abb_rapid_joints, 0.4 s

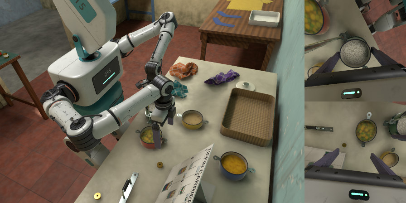R joints 103 27 -89 90 -78 97 -116, 477 -108 149, 0 0 -100, 0 100 0, 128. L joints -62 147 62 129 102 -67 -27, 323 119 46, 0 0 -100, -91 41 0, 128. Torso joints 276. Base. Camera 721 -640 855, -36 66 -66, 90 43 -6
T_ROB_R: MoveAbsJ [103.4,27.3,-88.9,90.0,-78.0,97.1,-116.4], vmax, fine, tool0;
T_ROB_R: g_MoveTo 128.0;
T_ROB_L: MoveAbsJ [-62.3,146.7,62.3,129.0,101.7,-67.2,-26.7], vmax, fine, tool0;
T_ROB_L: g_MoveTo 127.6;
Set_torso [275.8];
Set_base [0.0,0.0,0.0];

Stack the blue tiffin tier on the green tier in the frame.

T_ROB_L: MoveAbsJ [-61.7,146.5,62.7,129.1,102.5,-67.5,-27.0], vmax, fine, tool0;
